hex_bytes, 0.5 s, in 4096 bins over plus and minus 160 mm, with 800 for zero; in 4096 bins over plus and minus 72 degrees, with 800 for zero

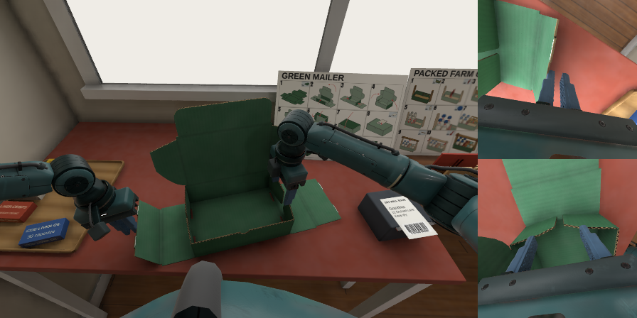R 118 485 383, 0 100 2, 28 2 -96, 71. L -268 507 277, 16 99 4, -96 17 -24, 11. Base. Head -8 44. Camera 573, 0 70 72, 100 0 0

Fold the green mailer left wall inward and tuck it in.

7FE8048038008008005797F55255DA7FA8087FEB04800800800800800
